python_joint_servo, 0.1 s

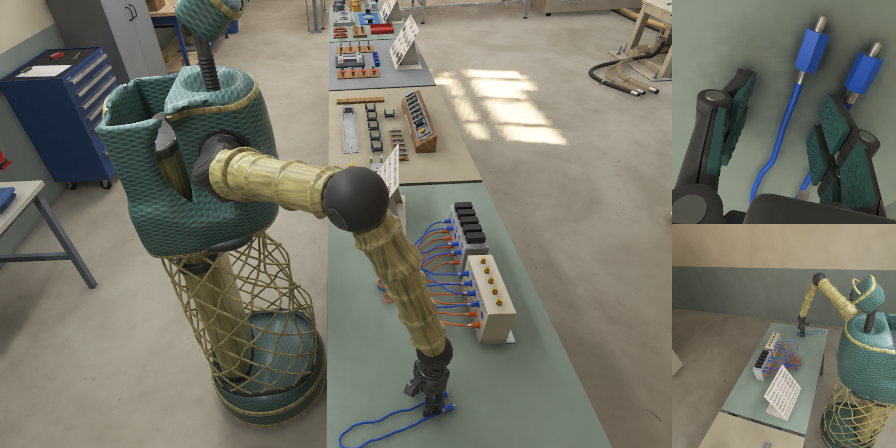R joints 124 47 -12 99 -46 -19 -17, 556 -648 17, 0 -1 -100, 25 -97 1, 54. Torso joints 835. Base. Camera 307 -1196 1141, 4 76 -65, 99 -10 -5
arm.servo_j([2.158, 0.824, -0.208, 1.732, -0.808, -0.324, -0.295])
arm.gripper.move(0.054)
torso.move(0.835)
base.move(0.000, 0.000, 0.000)

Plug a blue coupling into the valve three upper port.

arm.servo_j([2.152, 0.832, -0.202, 1.721, -0.808, -0.332, -0.303])
arm.gripper.move(0.060)
